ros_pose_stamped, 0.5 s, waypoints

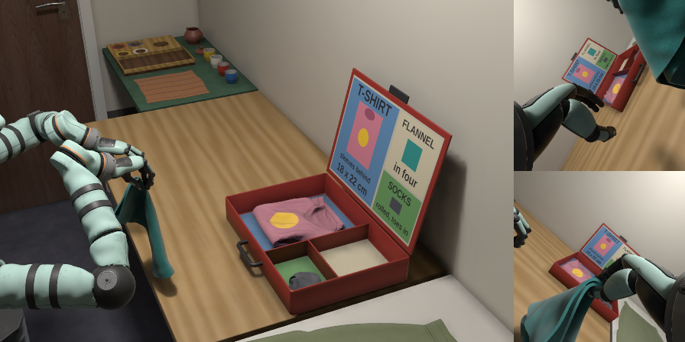R 544 -74 1056, 37 16 -91, 92 4 38, 0, tips 13 29 106, 18 42 106, 4 41 105. L 548 115 989, 38 0 -93, -85 38 -35, 40, tips 13 -13 104, 18 -66 106, 3 -66 105. Base. Camera 291 -1420 1882, 32 80 -51, 92 -38 -2
right_pose: {position: {x: 0.5435, y: -0.0736, z: 1.0556}, orientation: {x: 0.665, y: 0.717, z: 0.189, w: 0.082}}
right_gripper: {position: 0.0002}
right_thumb: {thumb_x: 0.0134, thumb_y: 0.0290, thumb_z: 0.1059}
right_index: {index_x: 0.0179, index_y: 0.0424, index_z: 0.1056}
right_middle: {middle_x: 0.0041, middle_y: 0.0411, middle_z: 0.1055}
left_pose: {position: {x: 0.5479, y: 0.1152, z: 0.9894}, orientation: {x: -0.545, y: 0.816, z: -0.107, w: 0.161}}
left_gripper: {position: 0.0399}
left_thumb: {thumb_x: 0.0127, thumb_y: -0.0133, thumb_z: 0.1041}
left_index: {index_x: 0.0181, index_y: -0.0656, index_z: 0.1055}
left_middle: {middle_x: 0.0033, middle_y: -0.0659, middle_z: 0.1052}
base: {forward: 0.0000, left: 0.0000, turn_left: 0.000}

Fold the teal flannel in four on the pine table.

right_pose: {position: {x: 0.5025, y: -0.0554, z: 1.0465}, orientation: {x: 0.665, y: 0.718, z: 0.188, w: 0.080}}
right_gripper: {position: 0.0000}
right_thumb: {thumb_x: 0.0192, thumb_y: 0.0724, thumb_z: 0.0797}
right_index: {index_x: 0.0145, index_y: 0.0152, index_z: 0.0891}
right_middle: {middle_x: 0.0042, middle_y: 0.0277, middle_z: 0.0971}
left_pose: {position: {x: 0.5476, y: 0.1213, z: 0.9844}, orientation: {x: -0.541, y: 0.817, z: -0.111, w: 0.166}}
left_gripper: {position: 0.0400}
left_thumb: {thumb_x: 0.0128, thumb_y: -0.0131, thumb_z: 0.1041}
left_index: {index_x: 0.0180, index_y: -0.0657, index_z: 0.1055}
left_middle: {middle_x: 0.0033, middle_y: -0.0659, middle_z: 0.1051}
base: {forward: -0.0001, left: 0.0002, turn_left: 0.000}
